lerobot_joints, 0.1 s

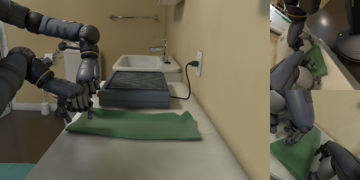R joints -12 25 -43 134 -42 -106 80, 322 -211 49, 14 -15 -98, 70 -69 20, 32, tips 15 14 124, 15 79 126, 6 44 74, -10 40 66, -21 39 60. L joints 68 5 -91 82 91 -66 -66, 408 -118 67, 19 4 -98, 71 69 16, 11, tips 15 -28 124, 15 -66 126, 6 -43 74, -10 -41 66, -21 -39 59. Torso joints 723. Camera 53 -752 314, 64 71 -29, 74 -67 1
{"right_j1.pos": -12.4, "right_j2.pos": 25.0, "right_j3.pos": -43.3, "right_j4.pos": 134.5, "right_j5.pos": -41.9, "right_j6.pos": -106.1, "right_j7.pos": 79.6, "right_grip.pos": 34, "right_thumb_x.pos": 15.3, "right_thumb_y.pos": 14.2, "right_thumb_z.pos": 124.2, "right_index_x.pos": 15.0, "right_index_y.pos": 78.9, "right_index_z.pos": 125.6, "right_middle_x.pos": 6.4, "right_middle_y.pos": 43.9, "right_middle_z.pos": 74.4, "right_ring_x.pos": -9.9, "right_ring_y.pos": 40.1, "right_ring_z.pos": 66.3, "right_little_x.pos": -21.1, "right_little_y.pos": 38.7, "right_little_z.pos": 59.7, "left_j1.pos": 67.6, "left_j2.pos": 4.8, "left_j3.pos": -91.2, "left_j4.pos": 81.6, "left_j5.pos": 90.6, "left_j6.pos": -65.9, "left_j7.pos": -65.9, "left_grip.pos": 12, "left_thumb_x.pos": 14.9, "left_thumb_y.pos": -28.0, "left_thumb_z.pos": 124.2, "left_index_x.pos": 15.0, "left_index_y.pos": -65.7, "left_index_z.pos": 125.6, "left_middle_x.pos": 6.4, "left_middle_y.pos": -43.3, "left_middle_z.pos": 73.9, "left_ring_x.pos": -9.8, "left_ring_y.pos": -40.7, "left_ring_z.pos": 66.2, "left_little_x.pos": -21.4, "left_little_y.pos": -39.2, "left_little_z.pos": 59.2, "t1.pos": 723.3}

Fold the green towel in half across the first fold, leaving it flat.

{"right_j1.pos": -13.1, "right_j2.pos": 23.7, "right_j3.pos": -42.3, "right_j4.pos": 134.1, "right_j5.pos": -42.8, "right_j6.pos": -105.3, "right_j7.pos": 78.6, "right_grip.pos": 34, "right_thumb_x.pos": 15.4, "right_thumb_y.pos": 13.6, "right_thumb_z.pos": 124.7, "right_index_x.pos": 15.0, "right_index_y.pos": 78.9, "right_index_z.pos": 125.6, "right_middle_x.pos": 6.4, "right_middle_y.pos": 43.3, "right_middle_z.pos": 73.9, "right_ring_x.pos": -9.9, "right_ring_y.pos": 40.2, "right_ring_z.pos": 66.3, "right_little_x.pos": -20.9, "right_little_y.pos": 38.6, "right_little_z.pos": 59.7, "left_j1.pos": 69.3, "left_j2.pos": 8.1, "left_j3.pos": -87.2, "left_j4.pos": 82.1, "left_j5.pos": 95.7, "left_j6.pos": -68.8, "left_j7.pos": -68.3, "left_grip.pos": 12, "left_thumb_x.pos": 15.2, "left_thumb_y.pos": -27.7, "left_thumb_z.pos": 124.4, "left_index_x.pos": 15.0, "left_index_y.pos": -65.9, "left_index_z.pos": 125.7, "left_middle_x.pos": 6.3, "left_middle_y.pos": -43.2, "left_middle_z.pos": 74.3, "left_ring_x.pos": -9.9, "left_ring_y.pos": -40.8, "left_ring_z.pos": 65.9, "left_little_x.pos": -21.2, "left_little_y.pos": -39.2, "left_little_z.pos": 59.3, "t1.pos": 723.9}
